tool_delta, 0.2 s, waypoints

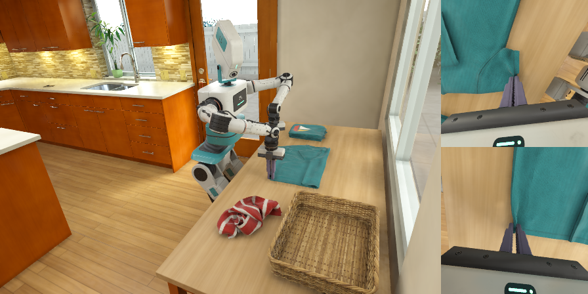R 209 763 1231, 0 100 0, 90 0 -44, 8. L 285 759 1580, 0 100 0, -100 0 -8, 3. Base. Camera 1558, -3 42 91, 100 8 0

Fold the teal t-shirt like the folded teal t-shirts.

R499501494500500501495 L502497482500500502497 B500500500
